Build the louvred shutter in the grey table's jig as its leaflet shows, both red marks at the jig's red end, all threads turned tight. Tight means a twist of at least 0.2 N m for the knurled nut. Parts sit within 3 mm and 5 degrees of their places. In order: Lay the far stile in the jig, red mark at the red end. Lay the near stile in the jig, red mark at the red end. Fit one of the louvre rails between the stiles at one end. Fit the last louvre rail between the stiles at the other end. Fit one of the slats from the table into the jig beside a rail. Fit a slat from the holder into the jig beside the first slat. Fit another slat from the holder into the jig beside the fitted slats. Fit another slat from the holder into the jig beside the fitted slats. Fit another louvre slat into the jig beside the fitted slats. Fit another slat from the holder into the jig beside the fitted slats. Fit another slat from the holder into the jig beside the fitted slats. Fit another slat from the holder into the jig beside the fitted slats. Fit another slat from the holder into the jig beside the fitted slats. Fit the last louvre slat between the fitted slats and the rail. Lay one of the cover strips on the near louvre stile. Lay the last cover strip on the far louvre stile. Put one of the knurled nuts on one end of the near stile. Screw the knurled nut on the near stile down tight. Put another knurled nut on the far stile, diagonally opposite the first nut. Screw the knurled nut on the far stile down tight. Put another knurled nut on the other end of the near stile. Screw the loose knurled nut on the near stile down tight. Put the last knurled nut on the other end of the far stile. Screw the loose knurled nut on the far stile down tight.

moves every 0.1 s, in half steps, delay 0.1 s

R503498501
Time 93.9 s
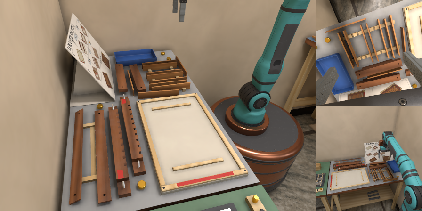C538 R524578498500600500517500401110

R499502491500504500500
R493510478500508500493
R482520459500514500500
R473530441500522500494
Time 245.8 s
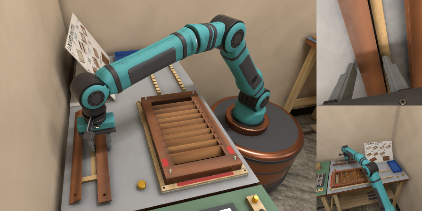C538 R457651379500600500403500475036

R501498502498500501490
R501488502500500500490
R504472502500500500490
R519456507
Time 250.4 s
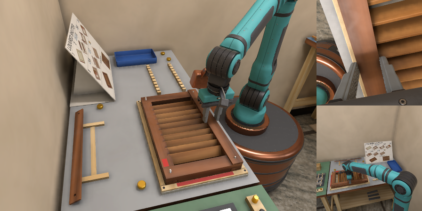C538 R553642406500600500403500475035

hold
hold
R501498502500500500510
R501498502500500500507
hold
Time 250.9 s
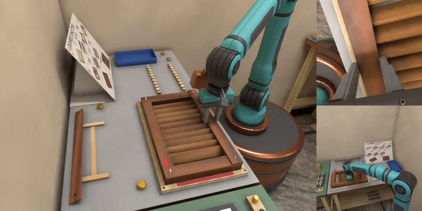C538 R553642406500600500403500475040

hold
R500488500
R497472499
R476462497
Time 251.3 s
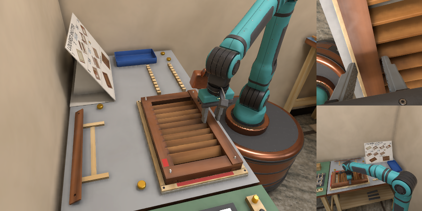C538 R553642406500600500403500475042

R444464489
R413478481
R390494475
R378502473
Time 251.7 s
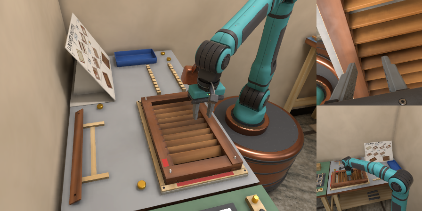C538 R541636403500600500403500475042

R376504473
R376506473498500501506
R376506473
R374506474
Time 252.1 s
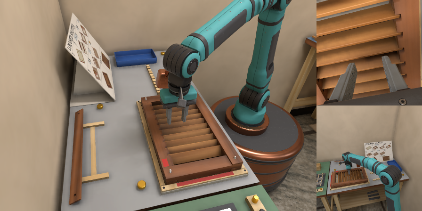C538 R517638398501600500403501475048

R376506473501502502500
R374506474
R376506473
R374506474
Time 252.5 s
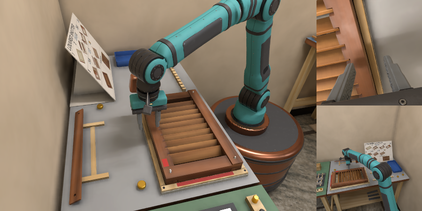C538 R494639393501600501403501475048

R376506473
R376506473
R376506473
R380506472
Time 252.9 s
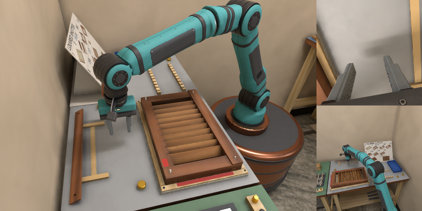C538 R470641387501600501403501475048

R387506475
R409506479
R433506487
R461504492
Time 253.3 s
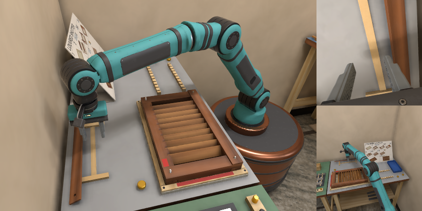C538 R450643383501600501403501475048

R484502498
hold
hold
hold
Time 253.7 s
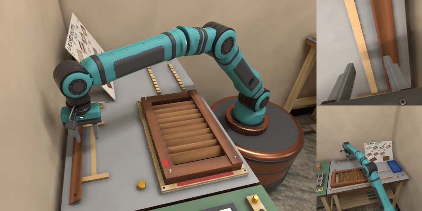C538 R446644382500600500403500475048

hold
R502506499
R502514499
R502520499
R502520499
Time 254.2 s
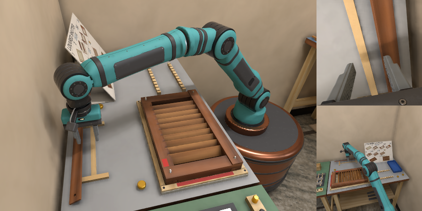C538 R446646382500600501403500475048

R503516501498500501500
R504512499
R507506503
R507506503
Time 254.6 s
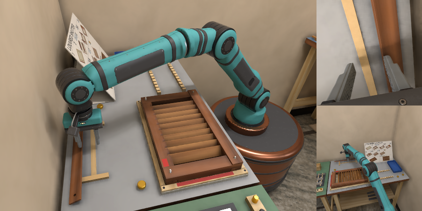C538 R446649381500600500403500475048

R505504504
R505504504
R509500503
R513500505
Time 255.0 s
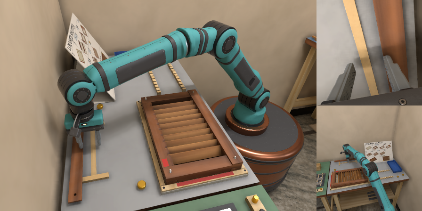C538 R447650381500600500403499475048

R516500506
R516500506
R515500504
R516500506
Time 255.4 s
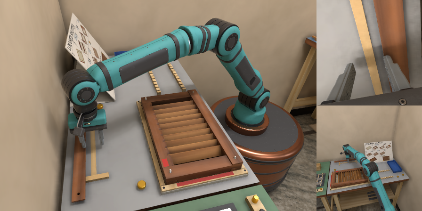C538 R450650382499600500403499475048

R516500506
R516500506
R516500506
R516498506
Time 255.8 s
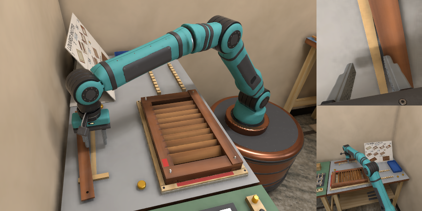C538 R452650383499600500403499475048

R509486503
R499472503
R474464498
R452464494
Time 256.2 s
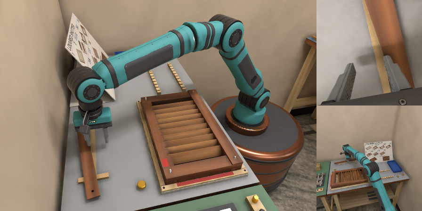C538 R453648383500600500403500475048

R446474491
R454482492
R473486496
hold
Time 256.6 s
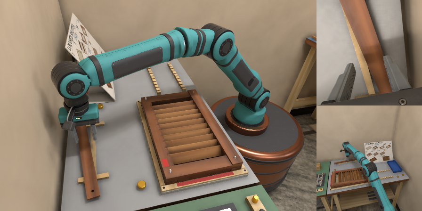C538 R444644381500600500403500476048

hold
hold
hold
R501502502500498500500
R500508500500494500500
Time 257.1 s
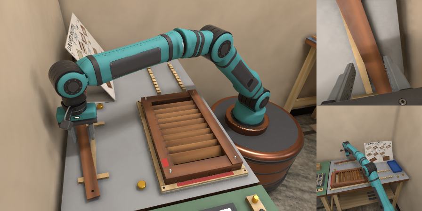C538 R443643381500600500403500475048

R499514498500488500500
R499518498500484500500
R499520498500484500500
R500522500500486500500
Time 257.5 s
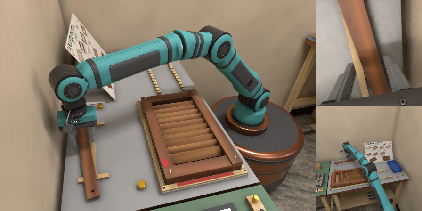C538 R443647380500600500405500468048

R501522502
R501520502
R501510502
R501502502
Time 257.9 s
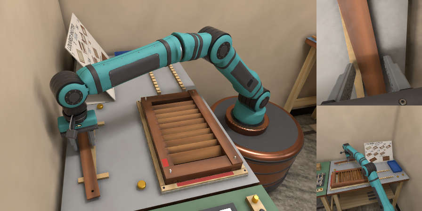C538 R442651380500600500407500463048

hold
R502496503498500501460
R501496502500500500460
R501496502500500500460
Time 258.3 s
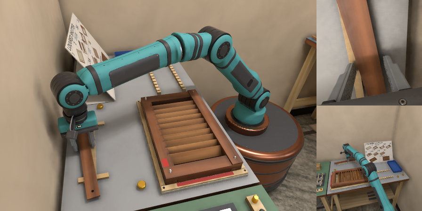C538 R442652380500600500407500463037

R501498502500500500490
R502494503500500500490
R504480502500500500490
R509464503
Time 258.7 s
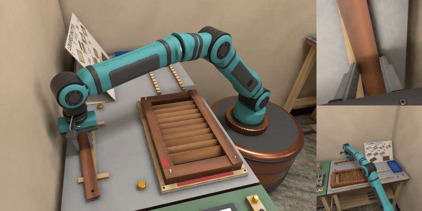C538 R442651380500600500407500463035

R529452507
R553448515498502501500
R584456521500506500500
R604468526500508500500
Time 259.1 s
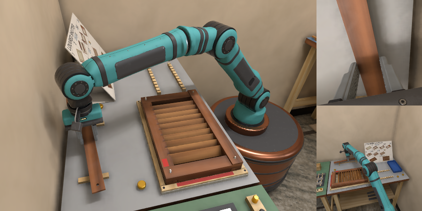C538 R449644382500600500407500464035

R614478527500506500500
R617480527500506500500
R617480527500506500500
R618480529500506500500
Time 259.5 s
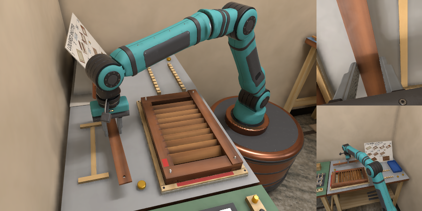C538 R470640386499600500405499469035

R617480530500506500500
R617480527501508497500
R607480527
R595484523501506497500
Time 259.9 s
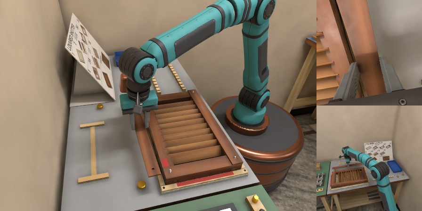C538 R492637391499600500404499473035

R566498516
R537512509500502500500
R513516505
hold
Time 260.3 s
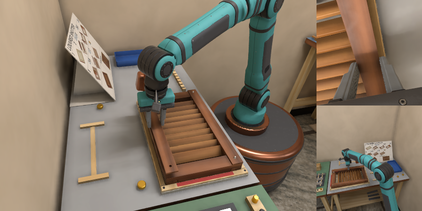C538 R503638393500600500403500475035

hold
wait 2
R503498501
R502500499
R502504499
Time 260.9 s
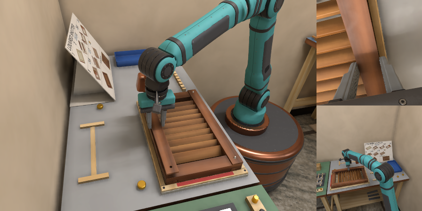C538 R503638394500600500403500475035

R501504502
R503504501
hold
R502500503
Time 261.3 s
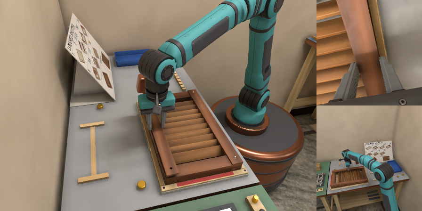C538 R503640393500600500403500475035

hold
R501500504
R498500501500500500500
R500502500
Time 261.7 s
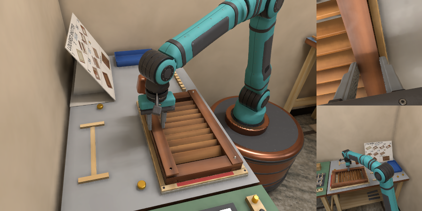C538 R503640393500600500403500475035

R503504501
R504504502
R502504503
R501504502
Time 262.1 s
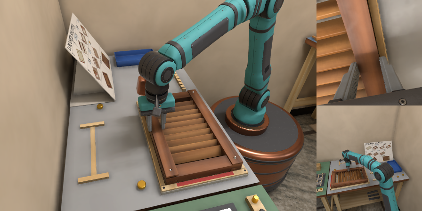C538 R503641393500600500403500475035

R501504502
hold
hold
hold
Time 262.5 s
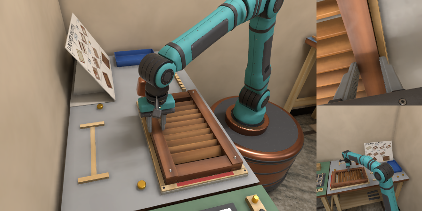C538 R503643393500600500403500475035

R501498502500500500510
R501498502500500500507
hold
hold
R501488502
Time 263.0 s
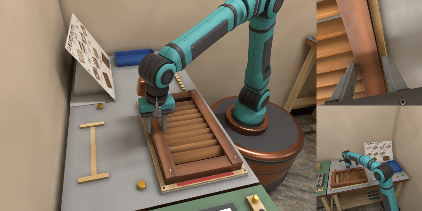C538 R503643393500600500403500475042

R502474499
R501462490500498500500
R497456478500492500500
R493462457500482500500
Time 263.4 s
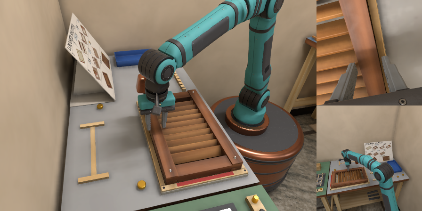C538 R503638392500600500403500475042

R488470436500472500500
R485480421500464500500
R482486413498460501500
R482494409497460499496
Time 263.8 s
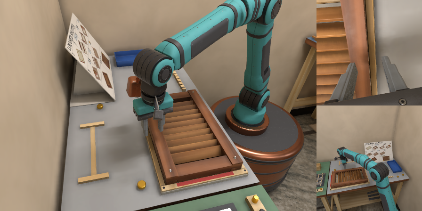C538 R500633379500600501410500457042

R484506407497460499500
R484518407500460500500
R484526407500460500500
R484532412498464501500
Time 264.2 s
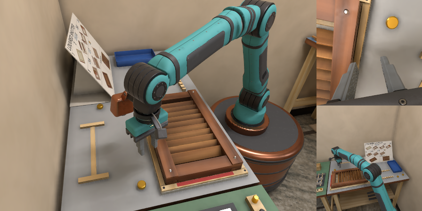C538 R497635362500600501424500435038

R486532418498466501500
R489528437498472501500
R493522457500482500500
R497516478500490500500
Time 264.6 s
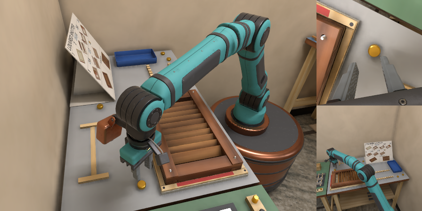C538 R494642347500600501440500420038

hold
hold
hold
R501504502
R501514502497500499500
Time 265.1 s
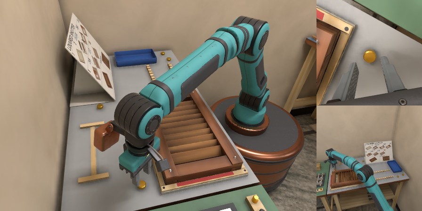C538 R493643345500600501442500418038

R501522502
R501526502
R501526502
R501526502
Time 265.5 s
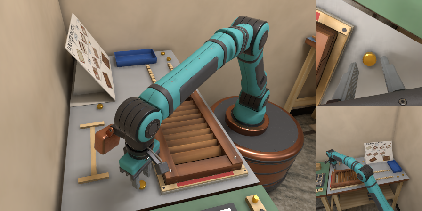C538 R493647345500600500442500418038

R501522502
R501518502
R501510502
R501502502500500500462
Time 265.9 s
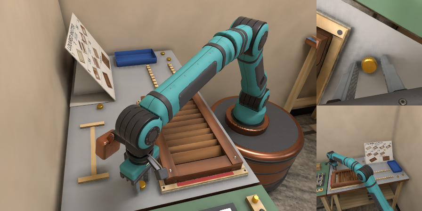C538 R493653345500600500442500418038

hold
hold
hold
R502494503
R502480503
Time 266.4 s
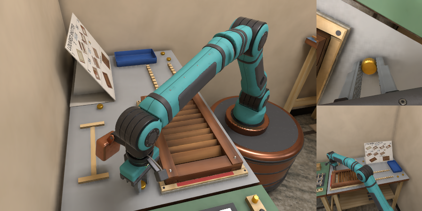C538 R493653345500600500442500418024

R504464507
R509448518500494500500
R515442533500484500500
R523446552500466500500
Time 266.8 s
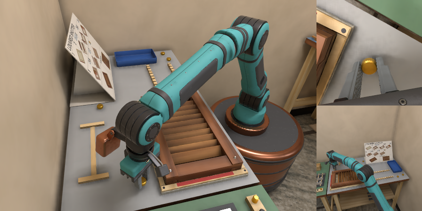C538 R494649346500600500443500418024

R531454568500452500500
R539458583500442500500
R541456590500440500500
R544456594500438500500
